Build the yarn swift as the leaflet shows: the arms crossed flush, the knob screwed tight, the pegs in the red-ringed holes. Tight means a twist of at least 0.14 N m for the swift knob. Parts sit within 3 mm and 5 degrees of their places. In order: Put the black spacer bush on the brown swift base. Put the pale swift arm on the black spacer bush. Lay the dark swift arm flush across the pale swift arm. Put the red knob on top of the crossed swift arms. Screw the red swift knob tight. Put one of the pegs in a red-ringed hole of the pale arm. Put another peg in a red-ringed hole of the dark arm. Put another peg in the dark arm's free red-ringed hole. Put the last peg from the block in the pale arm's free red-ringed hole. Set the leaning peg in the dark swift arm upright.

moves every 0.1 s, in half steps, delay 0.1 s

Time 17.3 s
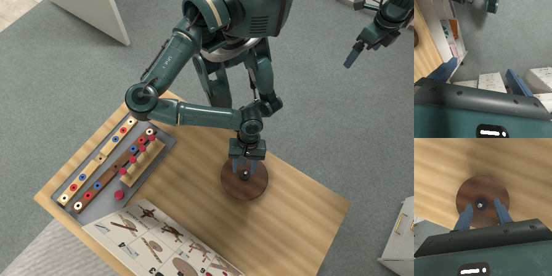C566 R525718315498593463400500506048e453658345 L614666388500600499582500557110e656630449

R400472508506510499500
R392484509508510501500
R392486509508512501500
R392488509508512499500
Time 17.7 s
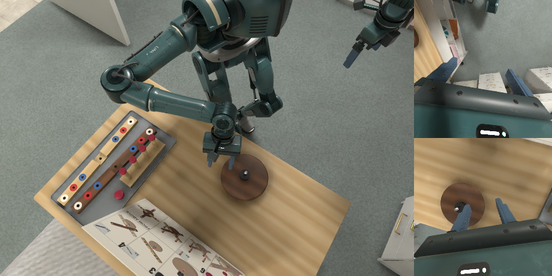C566 R504712317496595468401500514056e437654357 L614666388500600499582500557110e656630449

R392488509508510499500
R394490509508510499500
R392492509508512499500
R390494509508512499500
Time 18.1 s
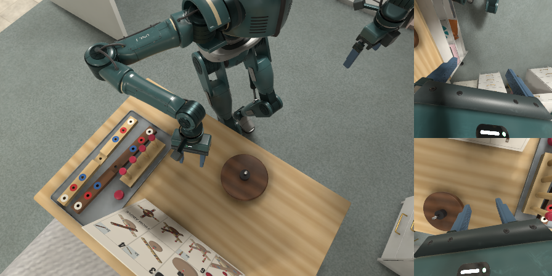C566 R481709319495596474402500522056e424652375 L614666388500600499582500557110e656630449

R390494509508510499500e469500575
R392496509508510497500
R392500509506512497500
R392502509506512499500
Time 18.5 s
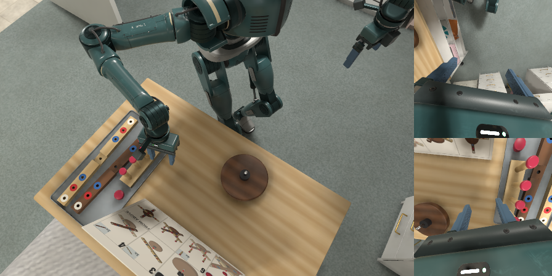C566 R457708321495598480404501530056e417652392 L614666388500600499582500557110e656629449

R392502509508510499500e491504547
R392504509508510497500
R394506509508512497500
R392508509508512499500
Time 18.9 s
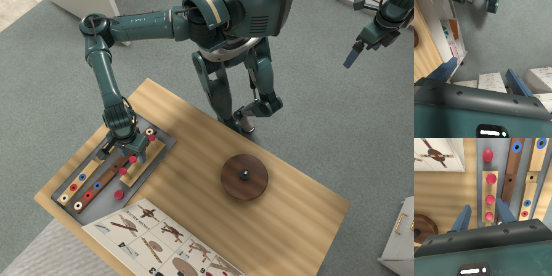C566 R434709323495599486407501537056e415652403 L614666388500600499582500557110e656630449

R392512509506510499500
R392518509506512497500e499508508
R395528511508512497500
R401538510508514495500
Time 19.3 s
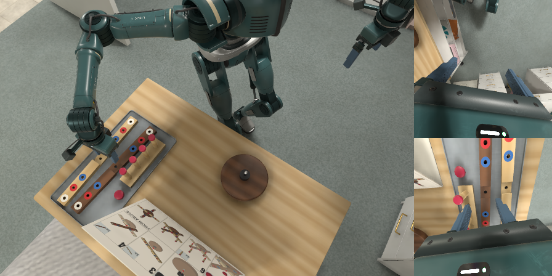C566 R411712325496600492411500545056e415651406 L614666389500600499582500557110e656630449

R412554507508514495500
R428570505508514497500
R450572503508512497500
R474560501506508497500e507522471
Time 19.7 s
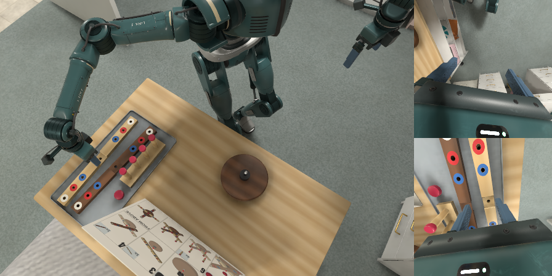C566 R393724327499600498416500554056e416653400 L614666388500600499582500557110e656630449

R492538501502504500500e502516484
R500516500
hold
hold
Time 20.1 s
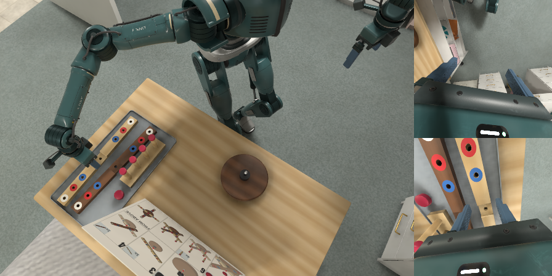C566 R391731327500600500417500556056e417656396 L614666388500600499582500557110e656630449

hold
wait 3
R498518498
R496534498500498500500
R498538498
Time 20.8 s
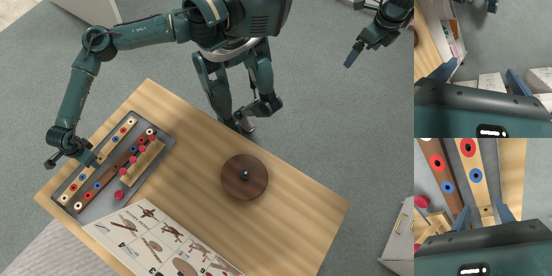C566 R391734327500600500417500556056e417656395 L614666389500600499582500557110e656630449

R500532498500498500500
R500518500
R500506500
hold
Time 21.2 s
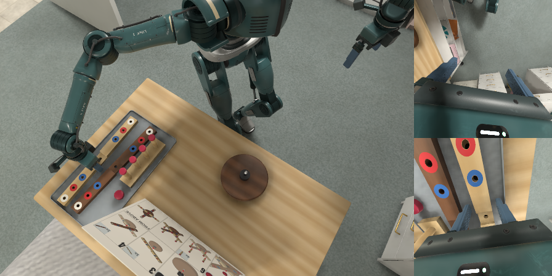C566 R391739327500600500417500555056e417658393 L614666388500600499582500557110e656630449

R500500500500500500470
hold
hold
hold
hold
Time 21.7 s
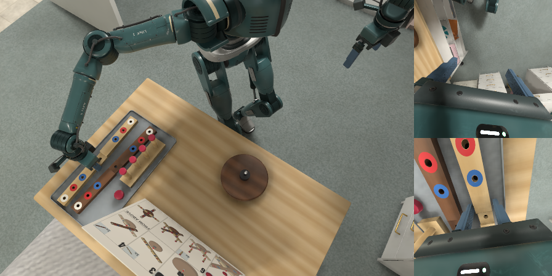C566 R391739327500600500417500555038e417658393 L614666388500600499582500557110e656630449

hold
R500498500
R500486500
R500472500
R500456500
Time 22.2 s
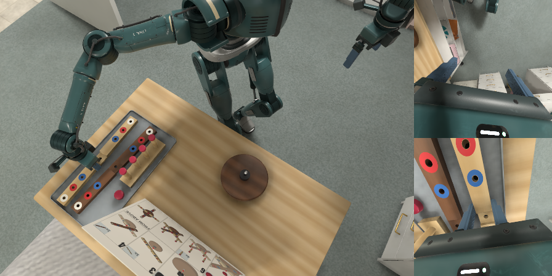C566 R391738327500600500417500555035e417658393 L614666388500600499582500557110e656630449

R500446502e495494515
R500454500
R500470500
R500484500
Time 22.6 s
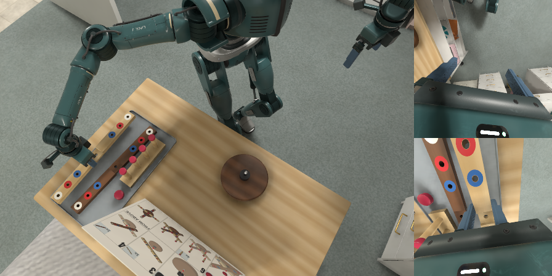C566 R391728327500600499417500555035e417656396 L614666388500600499582500557110e656630449

hold
hold
hold
R502474500500494500500
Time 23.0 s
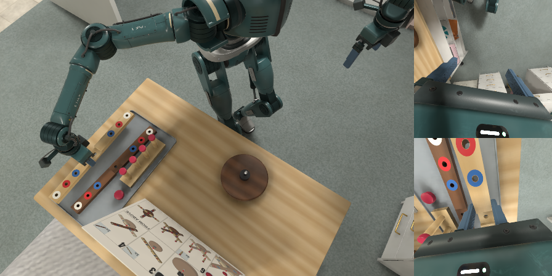C566 R391726327500600500417500555035e416655396 L614666388500600499582500557110e656630449

R506446501500486500500
R519420504500476500500
R534408503502468500500e498484518
R555412503502462500500e498490520
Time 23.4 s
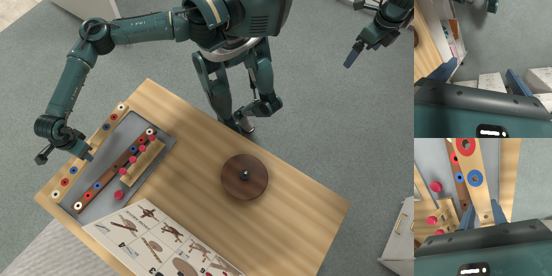C566 R394714327500600500410500544035e416652399 L614666388500600499582500557110e656630449

R573426505500462500500
R591446507500462500500
R603466506500464500500
R609482505502466498500e500498502
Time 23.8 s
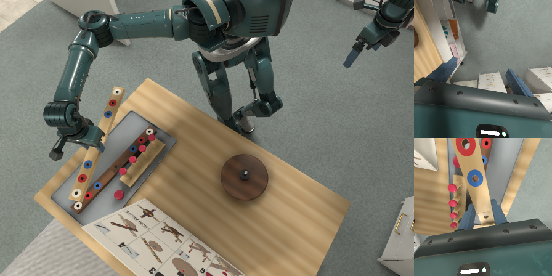C566 R410700328499600500401499516035e415650403 L614666389500600499582500557110e656630449

R613494507502468498500e500506498
R615506506500470498500e501504490
R613510505500472498500e502506480
R613514503502472500500
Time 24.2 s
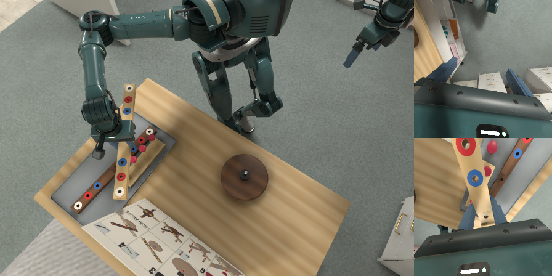C566 R434699330500600499400500493035e415650403 L614666388500600499582500557110e656630449

R614514498502472500500
R614514496500472498500
R612512495500472498500
R612512493500472500500
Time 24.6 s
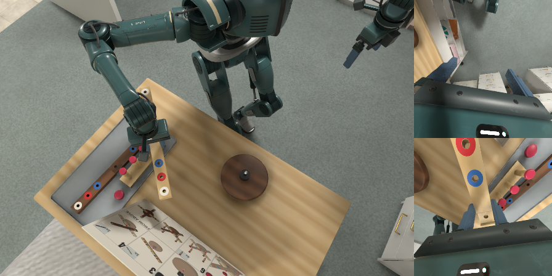C566 R456702329500600500403500475035e417650394 L614666388500600499582500557110e656629449

R611514489500472500500
R611514485500472500500
R611514483500472498500
R608514479500472498500
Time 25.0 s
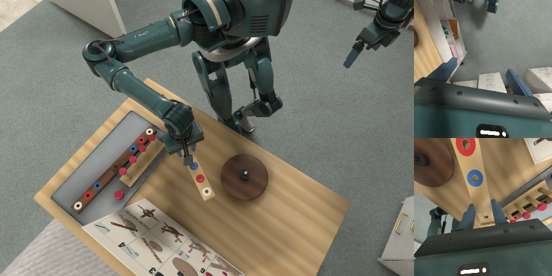C566 R483705326500600500412499453035e423651377 L614666388500600499582500557110e656629449

R608514475500472500500
R610512471500472500500
R607512469500472500500
R605514467500474500500e585510427
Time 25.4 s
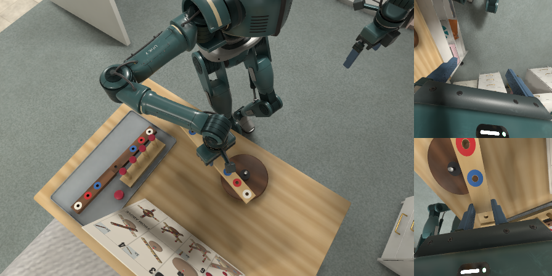C566 R506708321500600500424500435035e437654358 L614666388500600499582500557110e656629449

R605514467500474500500
R605514467500472498500
R597520470500472498500
R568528479498478500500
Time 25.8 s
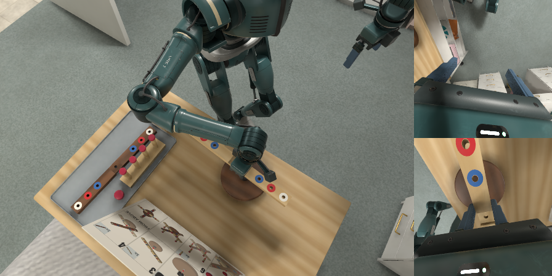C566 R529712314500600501439501421035e456656343 L614666388500600499582500557110e656630449

R535532488498484500500
R512520495
R500506498
hold
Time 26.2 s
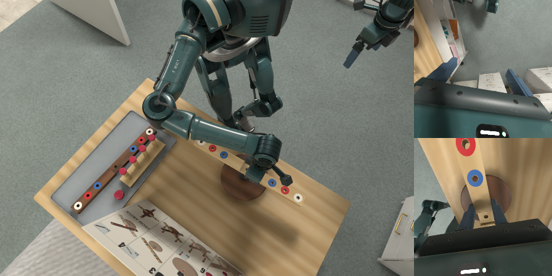C566 R536717311500600500447500415035e466659339 L614666388500600499582500557110e656630449

hold
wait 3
R500506498
R500512496
R500516496
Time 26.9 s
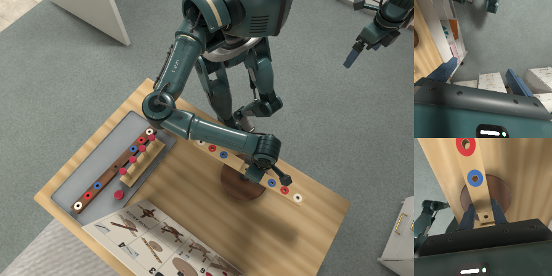C566 R536718311500600500447500415035e465659339 L614666388500600499582500557110e656630449

R500514500500498500500
R500514500
R500512500
R500508500
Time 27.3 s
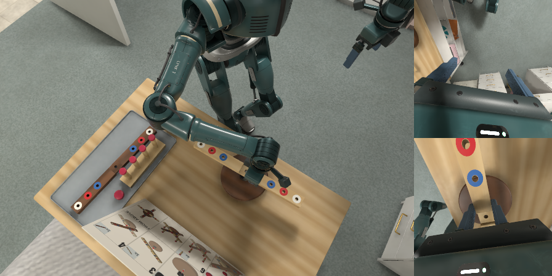C566 R536721311500600500447500415035e466660339 L614666388500600499582500557110e656630449

hold
hold
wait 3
R502500500
R502506500
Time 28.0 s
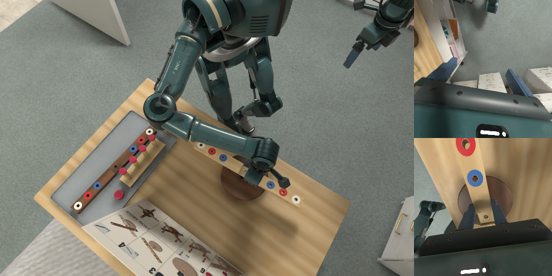C566 R536722311500600500447500415035e466661339 L614666388500600499582500557110e656630449

R500512500
R500516500
R500516500
R500514500
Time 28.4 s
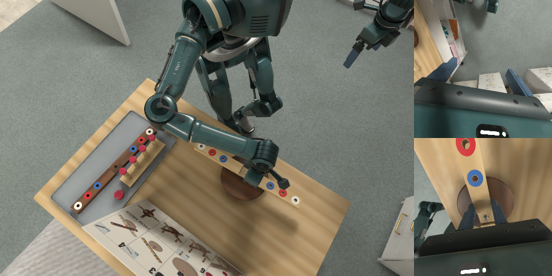C566 R536725311500600500447500415035e466662339 L614666388500600499582500557110e656630449

R500514500
hold
hold
hold
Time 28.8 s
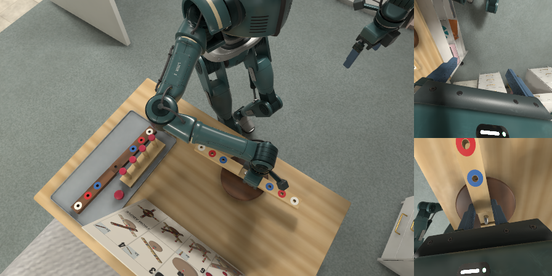C566 R536728311500600500447500415035e466663339 L614666388500600499582500557110e656630449

R500500500500500500514
R500500500500500500512
hold
hold
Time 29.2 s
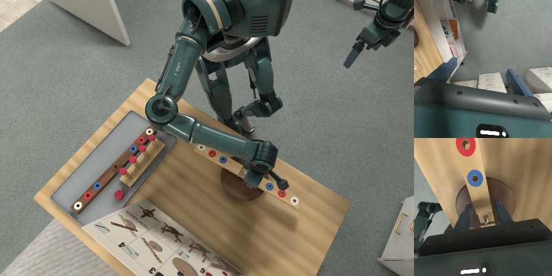C566 R536728311500600500447500415047e466663339 L614666388500600499582500557110e656630449

R500488502
R500464502
R484442502500506500506
R456430502500514500500
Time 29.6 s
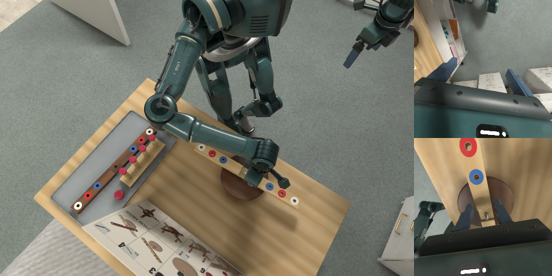C566 R536724311500600500448500415047e466662339 L614666388500600499582500557110e656630449

R426438504500522500500
R406456504500528500500
R394472505502532500500
R392474505502532500500
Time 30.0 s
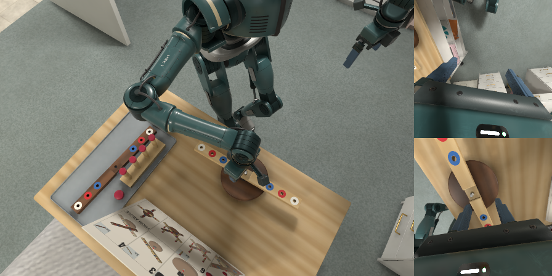C566 R519711312500600499433500426053e454657345 L614666388500600499582500557110e656630449

R392476505500532502500
R392476505500534502500
R392476503500534500500
R390478503502532500500
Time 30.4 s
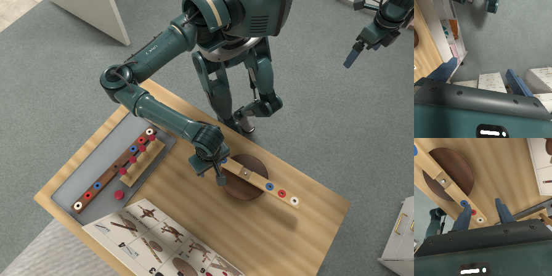C566 R496705313500600499417500445053e437654357 L614666388500600499582500557110e656630449

R390482505502532500500
R390484505500532500500e454494565
R390486505500534500500e460500560
R390486505500534502500
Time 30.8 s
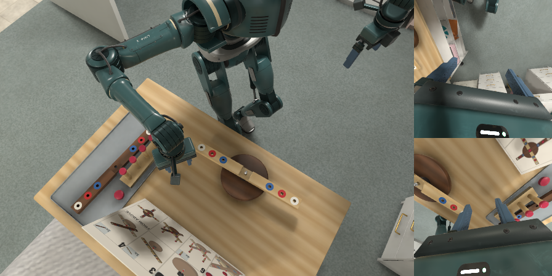C566 R472701314501600500406500467053e426651372 L614666388500600499582500557110e656630449

R390490503500532502500
R388492503500532500500
R390494505500532500500
R390498505500534500500e487500533
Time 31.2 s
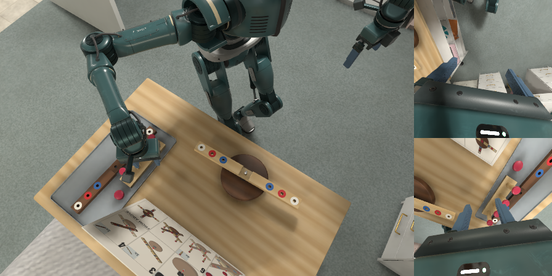C566 R448699315501600500400501491053e420651384 L614666388500600499582500557110e656630449

R392504503500534500500e491504527
R394512503500536500500e492502525
R400526504500536502500e495498515
R412538503500536502500e497500510
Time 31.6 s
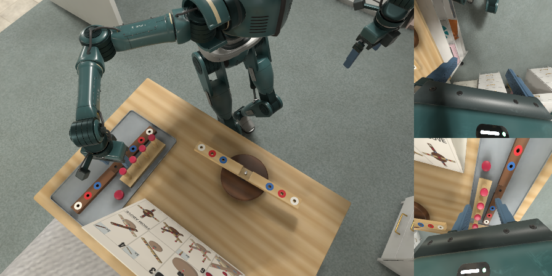C566 R424701316501600500402501518053e418651391 L614666388500600499582500557110e656630449

R424552504500538502500e498504504
R438566502500540500500
R454580501500538500500
R468592499500536500500
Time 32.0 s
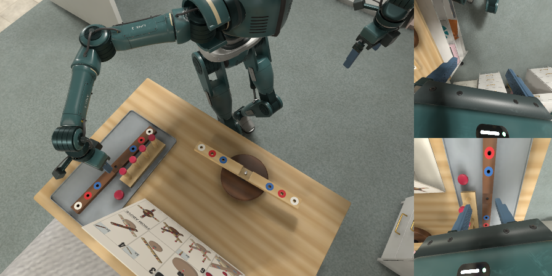C566 R409713317500600500411500545053e418652392 L614666389500600499582500557110e656630449

R480588500500532500500
R490568499500524500500
R496540500498514502500
R500516500
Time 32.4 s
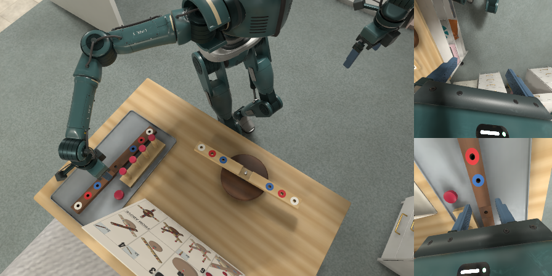C566 R405730317500600500422500563053e419653388 L614666388500600499582500557110e656630449

Re500508502 Le500498500
hold
hold
hold
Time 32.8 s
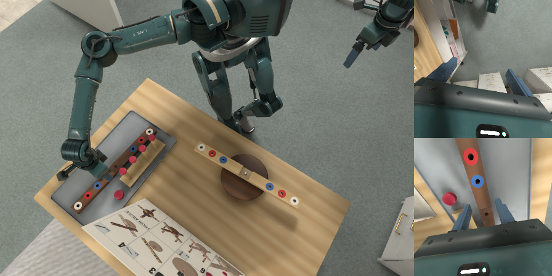C566 R405731317500600500422500563053e419654388 L614666388500600499582500557110e656629449

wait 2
R498518498
R497536494500498500500
R497540494
R500534498500498500500
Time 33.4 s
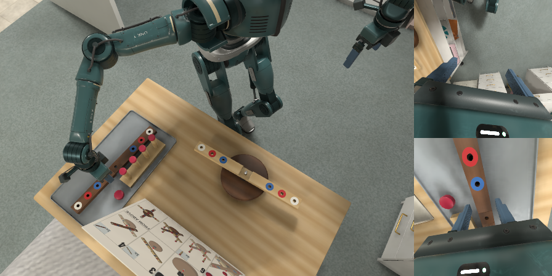C566 R405736316500600500422500562053e419654386 L614666388500600499582500557110e656630449

R500518500
R500506500
hold
R500500500500500500472
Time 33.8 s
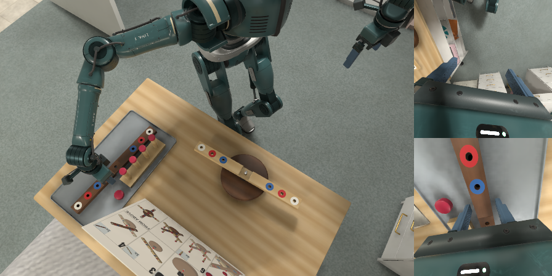C566 R405739316500600500422500562053e420654384 L614666388500600499582500557110e656630449

hold
hold
hold
hold
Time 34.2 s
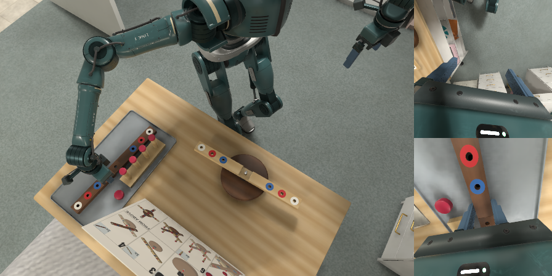C566 R405739316500600500422500562036e420654384 L614666388500600499582500557110e656630449

hold
R500498500
R500486500
R500472500
R500456502
R500446502
